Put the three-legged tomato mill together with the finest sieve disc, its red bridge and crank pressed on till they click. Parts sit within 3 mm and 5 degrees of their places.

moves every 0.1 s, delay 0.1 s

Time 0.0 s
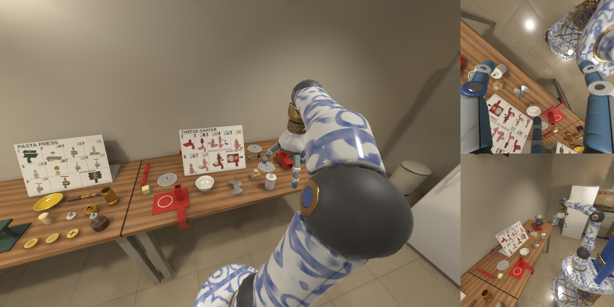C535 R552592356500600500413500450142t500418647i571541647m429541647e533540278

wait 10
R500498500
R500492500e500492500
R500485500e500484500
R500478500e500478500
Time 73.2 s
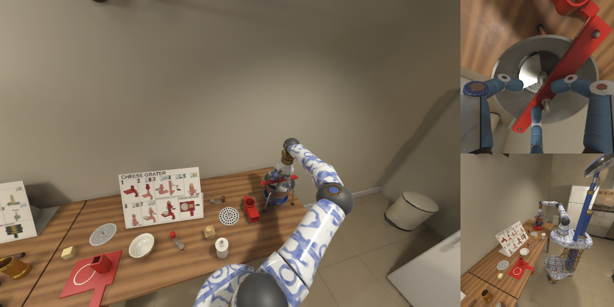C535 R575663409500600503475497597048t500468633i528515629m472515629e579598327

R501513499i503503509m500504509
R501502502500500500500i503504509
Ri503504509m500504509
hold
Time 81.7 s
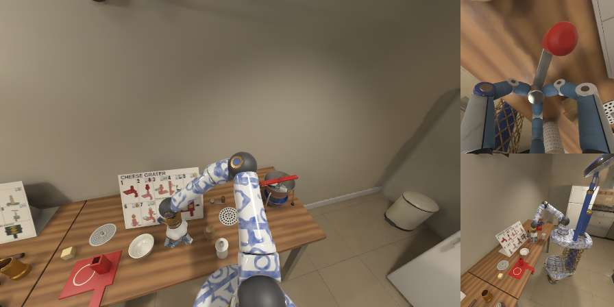C535 R444689342500600499579500561019t500480632i514509632m487508631e510583348

R536446519t500507496
R543451523e552478478
R549458527e553486478
R552465530e551491477
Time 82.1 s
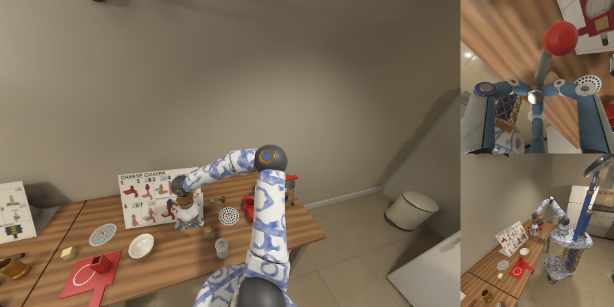C535 R459667350500600500579500561019t500480632i514509632m487508631e529571339

R555471531e548494476
R557475532e544498477
R559480532e541502479
R560484533e536505481
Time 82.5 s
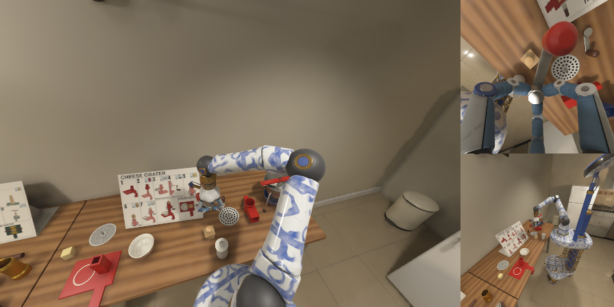C535 R482655362500600499579501561019t500480632i514509632m487508631e550568329

R560487533e532507483
R560489534i489493492m507495496e528509485
R562492534e525511488
R562494534e521513491
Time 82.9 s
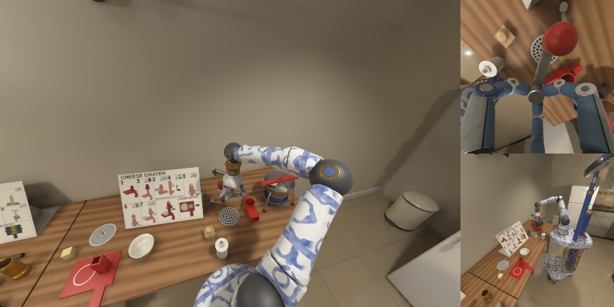C535 R507650376500600499579501561019t500480632i514509632m487508631e564571322

R561496534e518514494
R562498535e515515498
R562500534e512516502
R562501534e510518505
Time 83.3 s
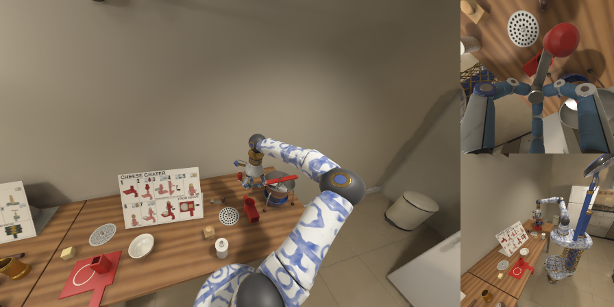C535 R533648389500600499579501561019t500480632i514509632m486508632e572577319

R562503534501500499500
R560504534
R556505531
R549505527
